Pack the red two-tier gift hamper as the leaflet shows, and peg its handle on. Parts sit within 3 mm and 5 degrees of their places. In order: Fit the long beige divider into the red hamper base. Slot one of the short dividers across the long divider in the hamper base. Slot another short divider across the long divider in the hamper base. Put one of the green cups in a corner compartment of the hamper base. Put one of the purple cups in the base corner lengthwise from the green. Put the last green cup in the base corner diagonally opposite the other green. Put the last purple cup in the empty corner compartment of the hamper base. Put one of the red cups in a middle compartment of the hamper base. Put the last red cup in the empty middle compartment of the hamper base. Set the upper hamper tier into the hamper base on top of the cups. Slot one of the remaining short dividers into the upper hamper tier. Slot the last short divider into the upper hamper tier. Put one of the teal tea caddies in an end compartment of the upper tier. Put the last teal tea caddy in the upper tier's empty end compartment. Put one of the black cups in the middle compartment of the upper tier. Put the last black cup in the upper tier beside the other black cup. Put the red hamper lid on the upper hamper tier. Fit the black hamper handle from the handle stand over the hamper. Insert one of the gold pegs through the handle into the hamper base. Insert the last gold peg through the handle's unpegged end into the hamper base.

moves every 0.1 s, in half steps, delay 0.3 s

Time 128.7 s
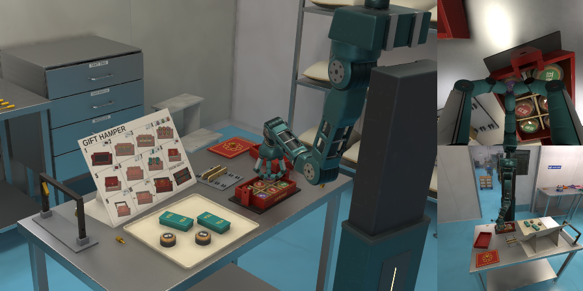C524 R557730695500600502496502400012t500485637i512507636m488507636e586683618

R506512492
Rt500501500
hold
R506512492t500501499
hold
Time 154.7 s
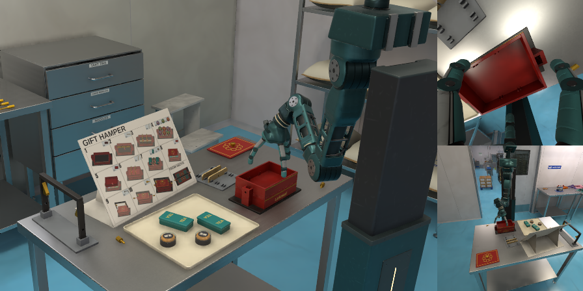C524 R559710683501600500598499478148t500415652i574543652m426542652e590683622

R478478533524472496500t500511500i489494500m511493500
R472474541529462494500t500511500i490494500m511494500
R467474546533456493500t500508500i490494500m511494500
R465476547533454491500t500506500i490494500m511494500
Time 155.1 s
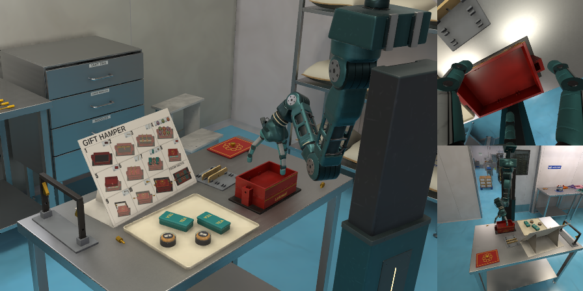C524 R557708686502600508599499488140t500421652i568539653m433539652e589682623

R466478544532452489500t500505500i489494500m511494500
R465484540530450488500t500506500i490494500m511494500
R466488536527450486500t500507500i489494500m511494500
R467492532525450485500t500509500i489494500m511494500
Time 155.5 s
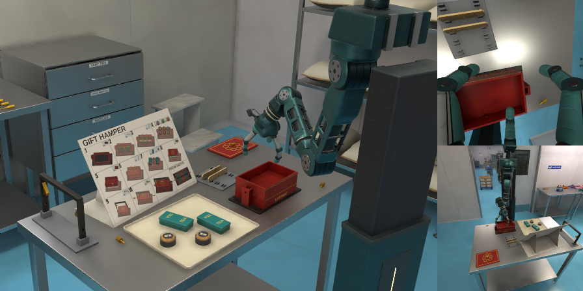C524 R550702697501594533598492520113t500432653i555532652m446531652e585681628

R469498529522450484500t500509500i490494500m511494500
R469502525522450484500t500509500i490494500m510494500
R470504520521450484500t500509500i490494500m510494500
R470504519520450482500t500510500i490494500m510494500
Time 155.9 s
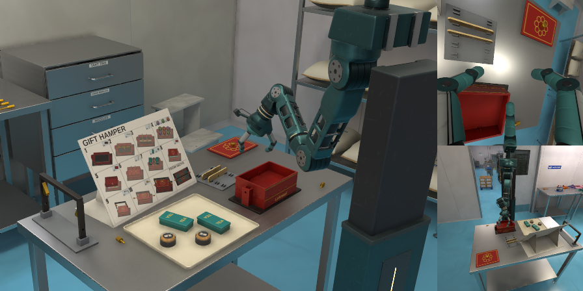C524 R542699705495586551581474552087t500441653i543525652m459524652e582679632

R469506517520452480500t500512500i490494500m510494500
R471508516519452478500t500512500i490494500m510494500
R473510514519452478500t500512500i490494500m510494500
R474510511517452479500t500512500i489494500m509495500
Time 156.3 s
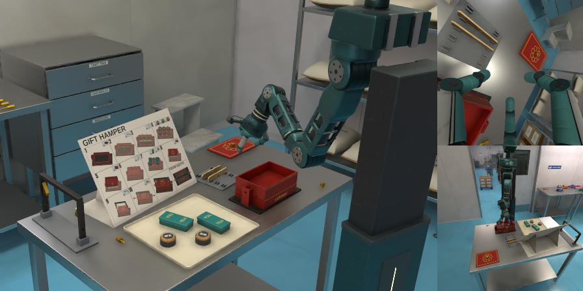C524 R535700710485578560552455572062t500453653i531518652m470517652e579677635

R473510509517454477500t500512500i495497500m504498500
R473510509516454475500t500512500i495497500m504498500
R477510506516454473500t500510500i499499500m501500500
R476510504516454473500t500506498i489494496m510494496
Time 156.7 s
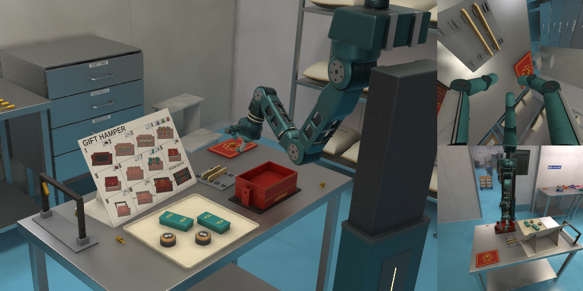C524 R529702713475573563515439577034t500468653i520511653m481511652e576675637

R478510504514454474500t500502500i498499500m501499500
R480510501513454472500t500504499i496498498m504498499
R482510501511454472500t500512496i489494494m511494494
R480510501511452472500t500502500i503501501m498501501
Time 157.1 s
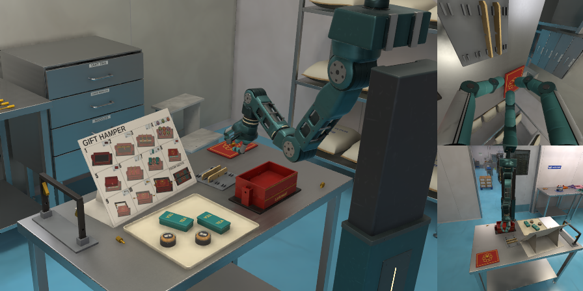C524 R523705715467572562476431568018t500479652i514508651m486508651e572673638

R482510501511452472500m495503502
R483510498509454471500t500495503
R485510498509454471500
R484510496507452473500
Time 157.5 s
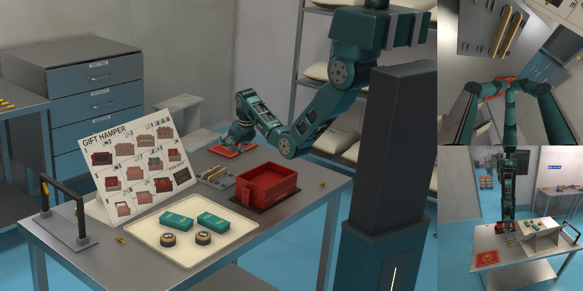C524 R519707715462574556444434550004t500487650i508505649m492504648e568671640

R486510495507452473500
R486510495507452471500
R486510495505450472500
R489510497505450472500
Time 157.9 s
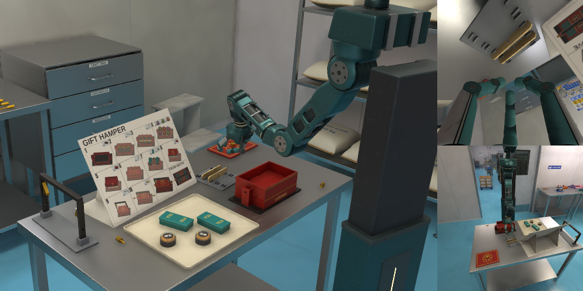C524 R516709714460579546418447520020t500482653i516509652m484509652e564669640

R489512497505450472500
R488512495503450472500
R490512494501450473500
R490512494501448473500
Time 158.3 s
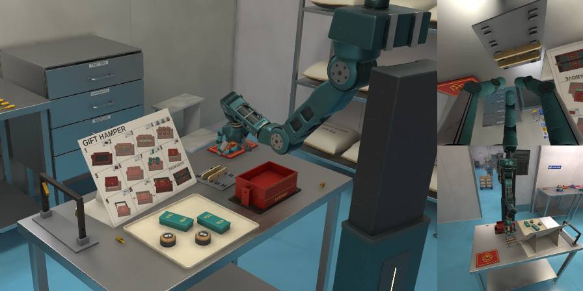C524 R513712713463587533407469479020t500482653i516509652m484509652e561668641

R490512494501448473500
R493514496499448473500
R493514496497448474500
R493514496495448474500
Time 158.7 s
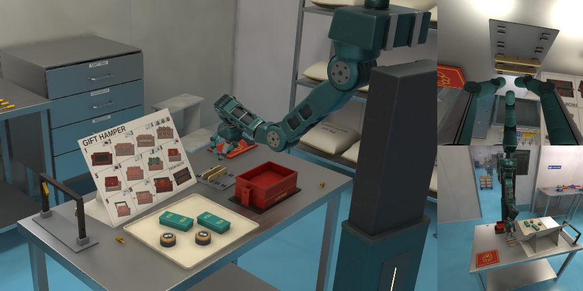C524 R511715711472594521418488444020t500482653i516509652m484509652e558666641

R493514496493446473500
R495516495491448475500
R495516495490452478500
R495516495488456480500
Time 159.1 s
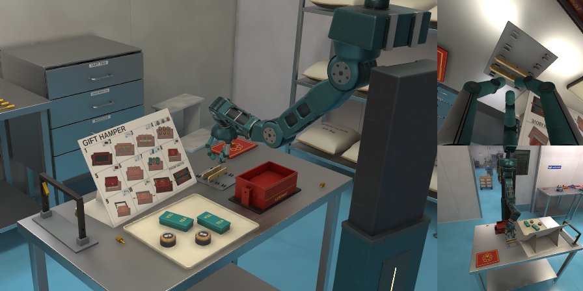C524 R509719710486599509446500416020t500482653i516509652m484509652e555663642

R495516497490466486500
R498520499493476489500
R500520500497486495500
R500518500
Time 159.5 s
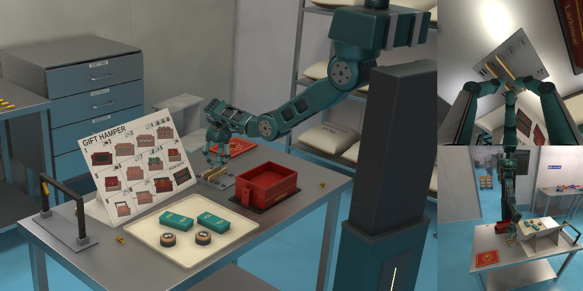C524 R508722709501600498478499402020t500482653i516509652m484509652e551658645

R502512499500500500500
hold
hold
hold
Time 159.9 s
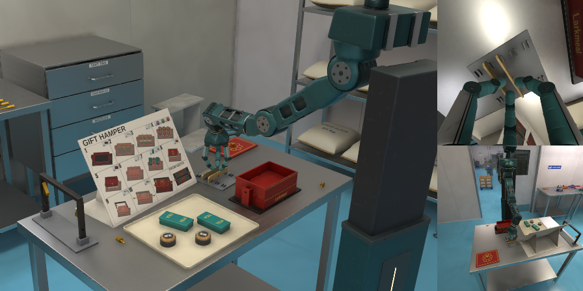C524 R508726709505600496487497401020t500482653i516509652m484509652e549656647

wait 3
R500514500
R499528498
R499528498
R500518500
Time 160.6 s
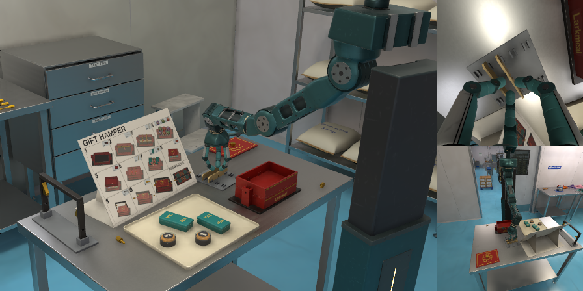C524 R508727709505600496487497401020t500482653i516509652m484509652e549656647

R500510500
hold
hold
Rt500503500i498499500m502499500
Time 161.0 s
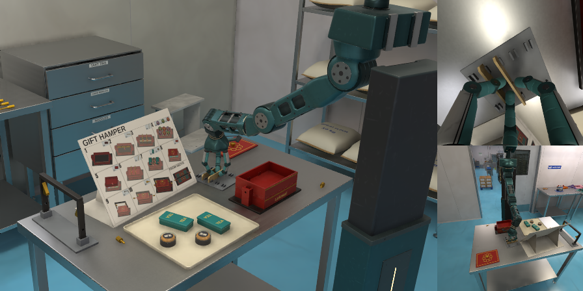C524 R508732708505600496487497401020t500482653i516509652m484509652e548653649

Rt500506500i496498500m504498500
hold
Rt500506500i496498500m504498500
Rt500506500i496497500m504498500
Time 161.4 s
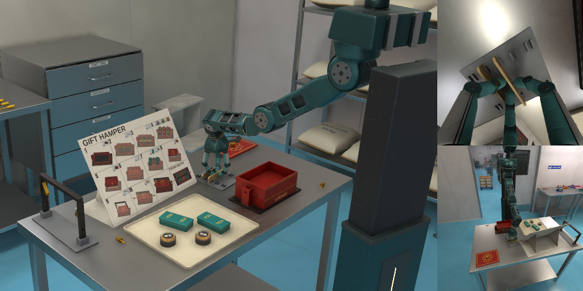C524 R508732708505600496487497401018t500483653i515509652m485509652e547653649

Rt500505500i496497500m504498500
Rt500500499i500500499m504498500
Ri500500499m504497500
Rm505497500
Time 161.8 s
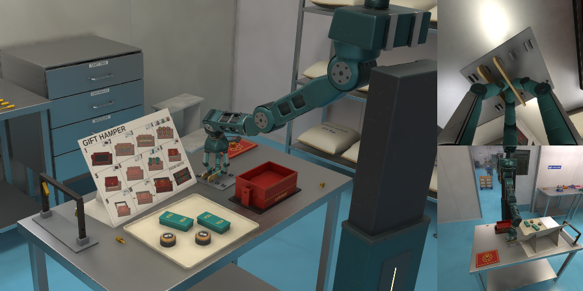C524 R508732708505600496487497401008t500489653i512507653m489507652e547653649

Rm505497500
Rt500510496i487493493m512493492
Rt500519489i476486483m522487481
Rt500525484i468481474m529483472
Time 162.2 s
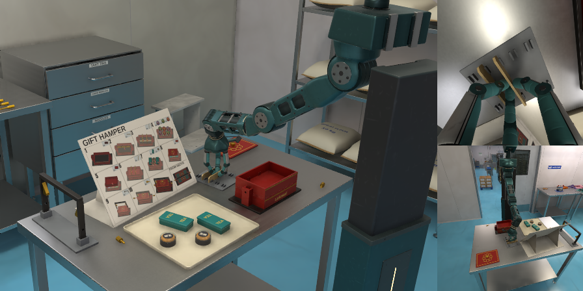C524 R508732708505600496487497401006t500490652i512507653m492504653e547653649

hold
hold
Rm528484474
hold
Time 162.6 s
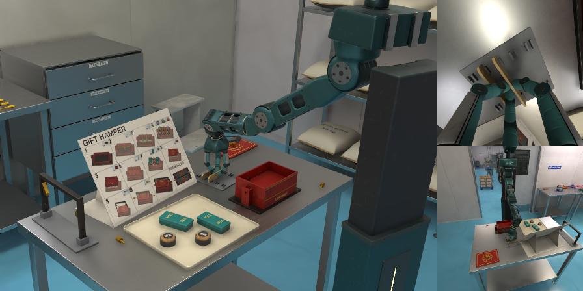C524 R508732708505600496487497401000t500494650i510506651m495503652e547653649

hold
R501480502
R501462502502502499500
R504460499507514504500
R505466497515528510500
R509474495521540515500
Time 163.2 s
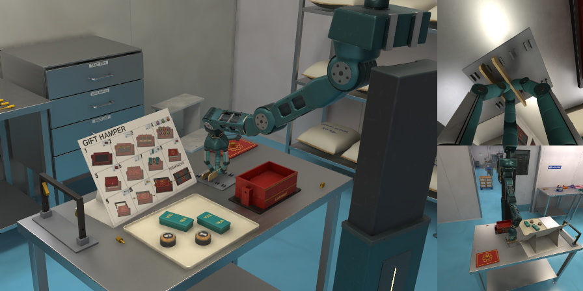C524 R508729709505600496487497401000t500494650i510506651m495503651e548654648

R510478497524550518500
R510482497523554523500
R510484497521556525500
R510486497517556526500
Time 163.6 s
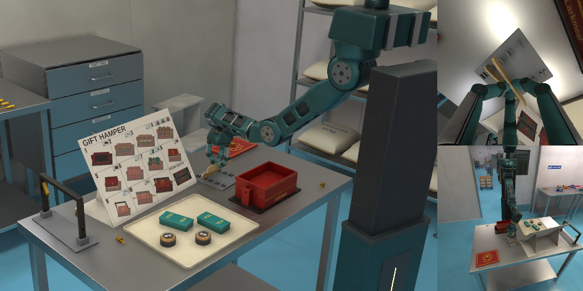C524 R509723708498600506468505405000t500494650i510506651m495503651e552662642

R508486498516554529500
R508488498513554532500
R510488499509554535500
R510490499507554535500
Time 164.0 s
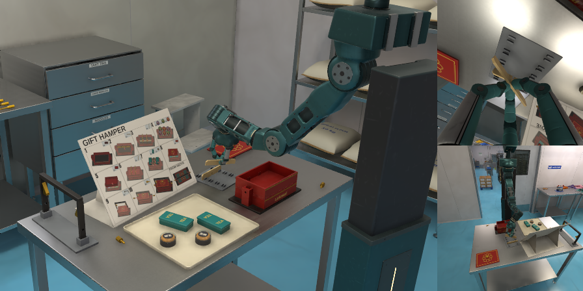C524 R511719708485595528427508433000t500494650i510506651m495503651e556667636

R508492498504552536500
R508492500500552537500
R508492500498552540500
R508492500494552539500
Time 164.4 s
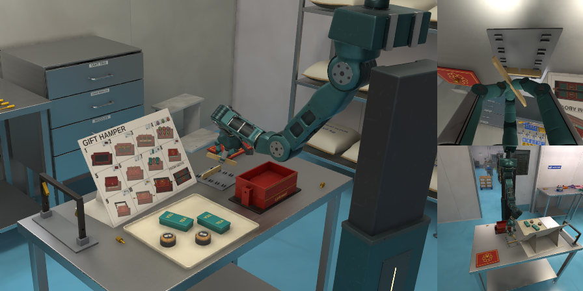C524 R513716708475587543406489468000t500494650i510506651m495503651e559671634

R508492500491550538500
R506492500490550538500
R508494500486550539500
R508492500484548540500
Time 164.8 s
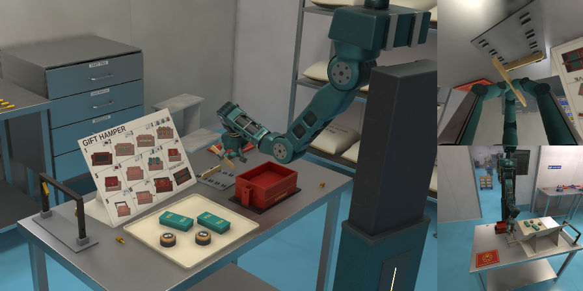C524 R515714708470579553408461507000t500494650i510506651m495503651e562672633

R510490499483548538500
R512490499481548538500
R514490498479548539500
R514488498479548537500
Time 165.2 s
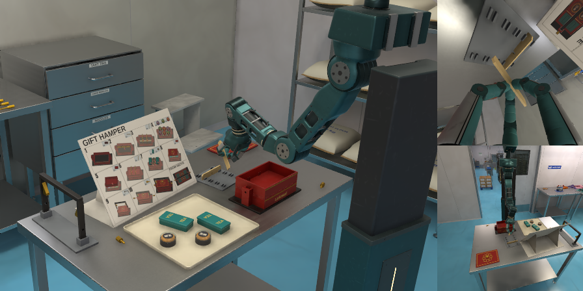C524 R516712708467576556433439543000t500494650i510506651m495503651e565673635

R516486498479548537500
R518484497477548537500
R522480496477548537500
R524478496479548537500
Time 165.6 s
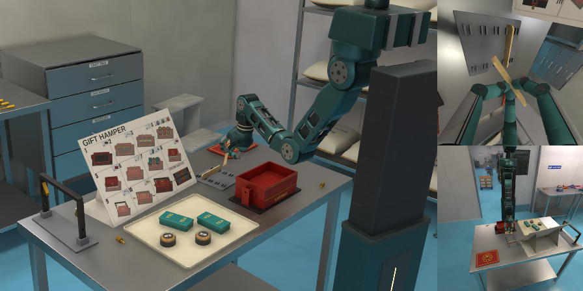C524 R519710708467575557473434570000t500494650i510506651m495503651e570674636

R526478495477548537500
R529478492476548535500
R530478490476548533500
R532482487473550532500
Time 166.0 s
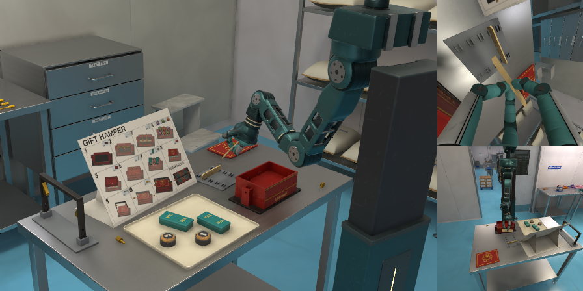C524 R524705707467575557520447582000t500494650i510506651m495503651e576676635

R534484487471550531500
R535486484470550527500
R536490480469550523500
R535496476468552519500
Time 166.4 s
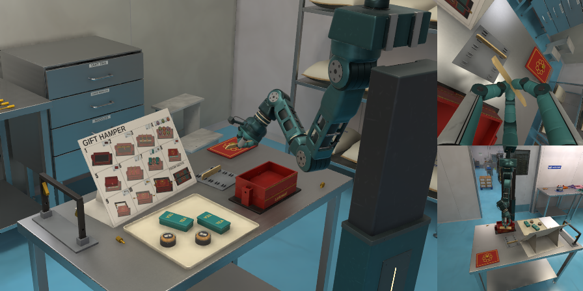C524 R531701704468578554561473575000t500494650i510506651m495503651e582679631

R534500474467552515500
R534504474466552511500
R534506472465552507500
R535510470464554504500
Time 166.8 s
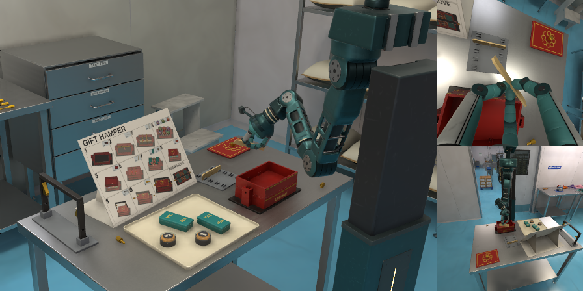C524 R539699699474585545588501548000t500494650i510506651m495503651e587681627

R535512470465554499500
R533514470468554496500
R531516469469554494500
R529518469473550491500
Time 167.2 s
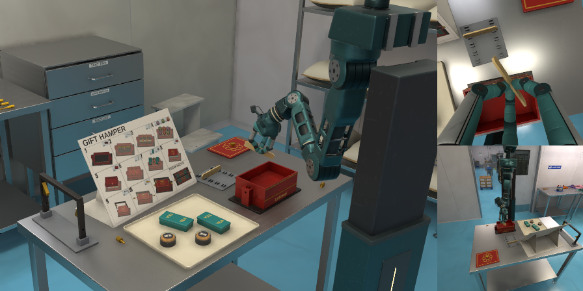C524 R547701693485594529599513507000t500494650i510506651m495503651e589682623

R526518472477542490500
R521520478481534491500
R515520486485526492500
R508520492
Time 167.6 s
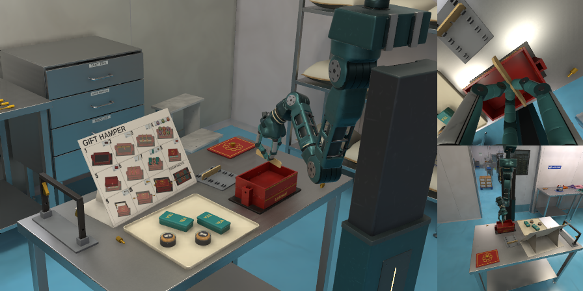C524 R554705685498599511594506467000t500494650i510506651m495503651e589683620

R503520497
R500512500499500498500
hold
R500500500
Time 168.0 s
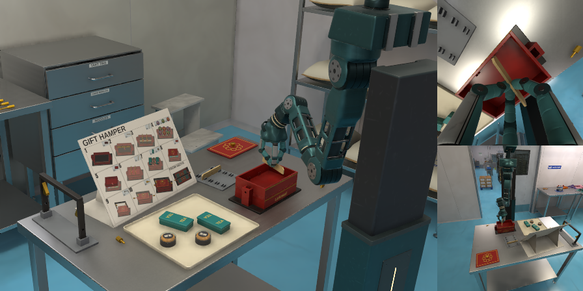C524 R557709682503600502588498453000t500494650i510506651m495503651e589683618

hold
R500500500
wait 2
R500506500501502502500
R498512501499502502500
R498514501
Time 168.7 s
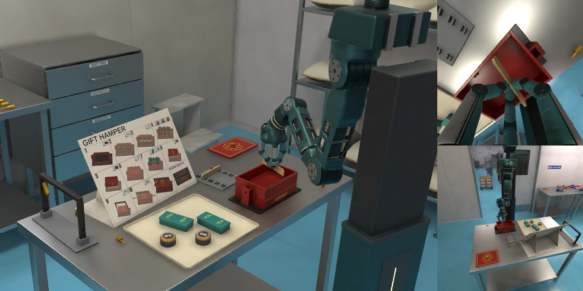C524 R557710682504600502588497453000t500494650i510506651m495503651e589683618

R500512500500498500500
R502508499500486500500
R502506499500472500500
R502506499500466500500
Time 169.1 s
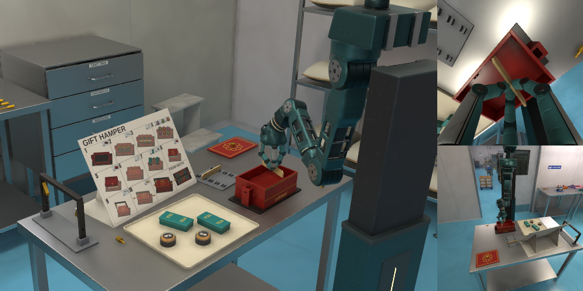C524 R557712682503600501588498452000t500494650i510506651m495503651e589684617

R500506500501468502500
R500510500500482500500
R500512500500494500500
R499512498
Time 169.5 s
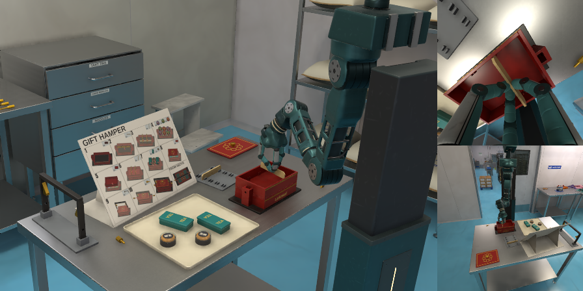C524 R557714682503600502595498468000t500494650i510506651m495503651e590683618

R500510500
R500506500
hold
hold
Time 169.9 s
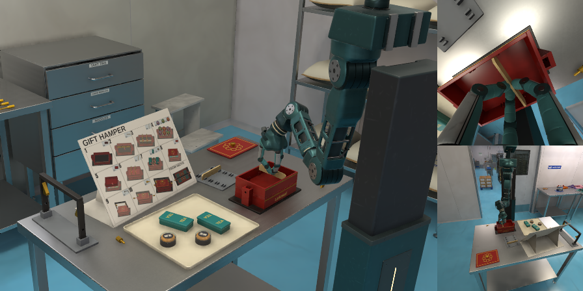C524 R557717682502600502597498477000t500494650i510506651m495503651e590683618

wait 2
R499502498499500498500
R498506499
R498506499
R500504500
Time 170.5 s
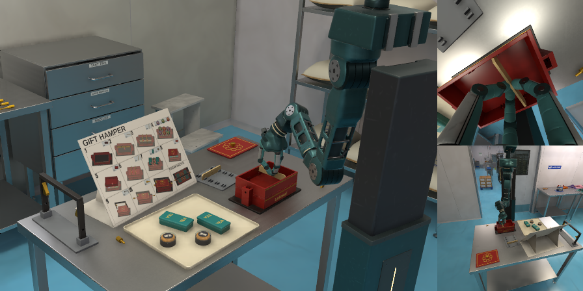C524 R557717682502600502597498477000t500494650i510506651m495503651e590684618

hold
R502502501
hold
R503502503
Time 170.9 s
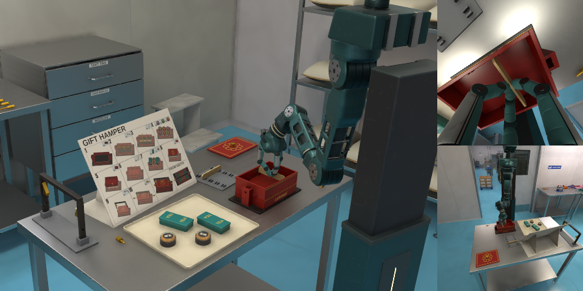C524 R557718682503600502597497477000t500494650i510506651m495503651e590684617

hold
hold
hold
R500502500
R500504500
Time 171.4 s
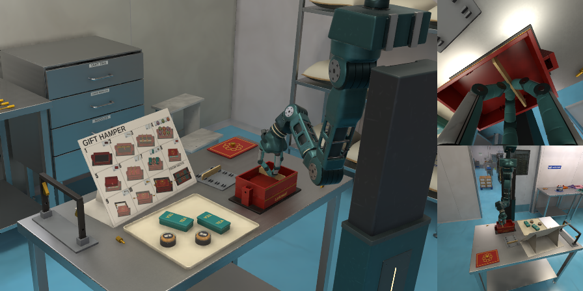C524 R558719682503600502597497477000t500494650i510506651m495503651e590684618

R499504498
hold
R500502500
hold
R500500500
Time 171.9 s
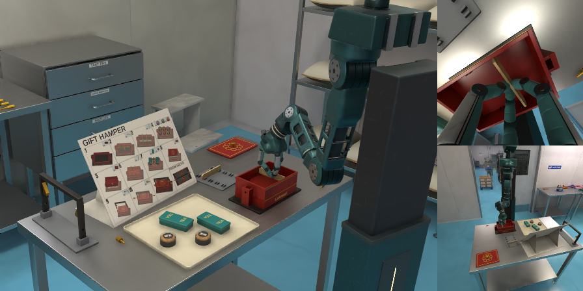C524 R558719682503600502597497477000t500494650i510506651m495503651e590684617

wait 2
R500504500
R500510500
R500510500
R500508500
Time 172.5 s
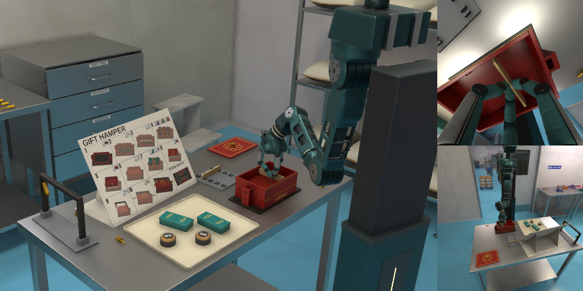C524 R557720682503600502597497477000t500494650i510506651m495503651e590684617

R500506500
Rt500521486i471483476m528484475
Rt500514491i478487484m520488483
Rt500500498i492496495m504498495
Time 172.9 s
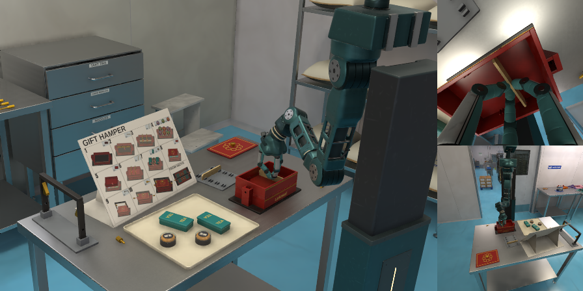C524 R557721682503600502597497477000t500494650i510506651m495503651e590684617

Rt500490502i504502501m492505501
Rt500490502i505503501m490506501
Rt500490503i505503501m490506502
Rt500495501
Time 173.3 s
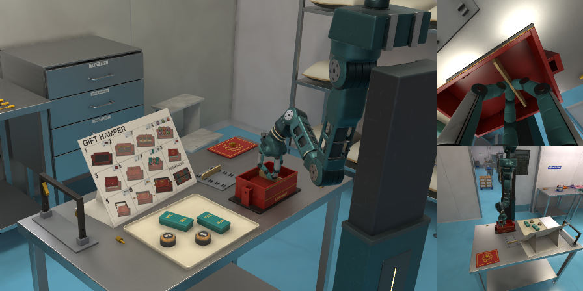C524 R557722682503600502597497477000t500493650i510506652m494503651e590684617

Rt500499500i501501500m498501500
Rm501500500
hold
hold
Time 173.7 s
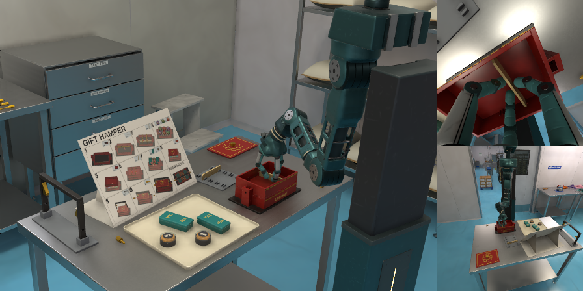C524 R557722682503600502597497477018t500483653i515509652m485509652e590684617

R500496500
R500494500
R500490500
R500484500
R500478500
R500478500
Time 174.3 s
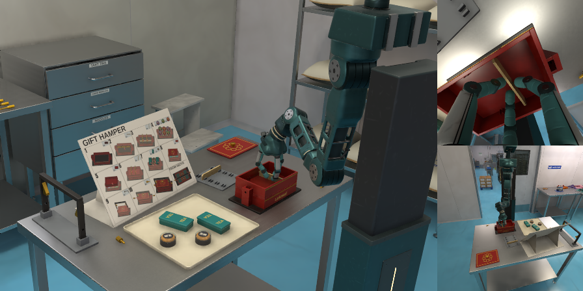C524 R557721682503600502597497476019t500482652i516509652m485509652e590684617

R499486498
hold
hold
hold
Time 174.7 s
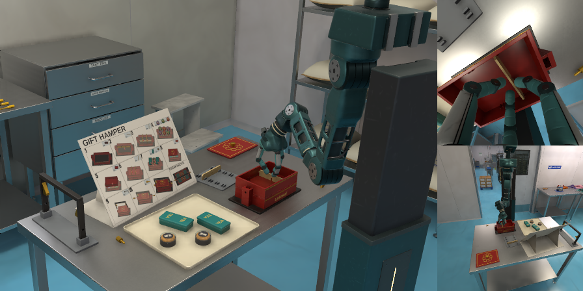C524 R558717682503600502597497477019t500482652i516509652m485509652e590683618

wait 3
R490490509501500502500t500499500m499500500
R476480519501502502500
R455478533499506502500
R434480547499510502500
R418484557497514503500
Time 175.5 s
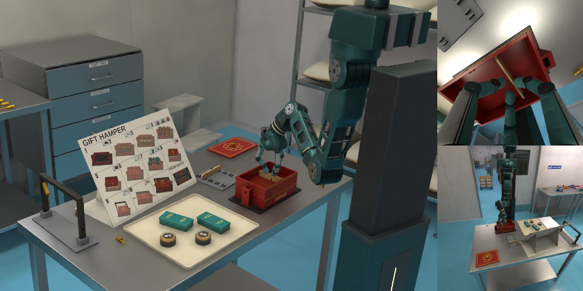C524 R557715683503600502597498476019t500482652i516509652m485509652e589683619

R408490558495518505500
R403506555495522503500
R402520551496526501500
R405530546502526501500
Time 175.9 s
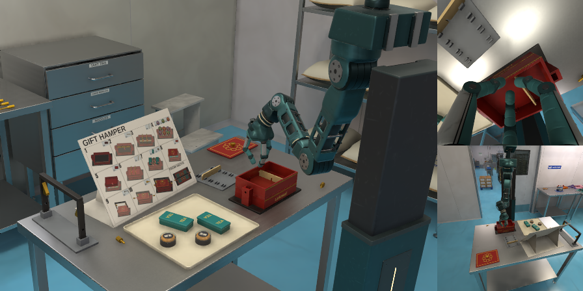C524 R543711692501600500595499470020t500482652i516509652m484509652e583679631

R408534543507524502500
R419536536507522504500
R433536528508520506500
R453536519508514506500
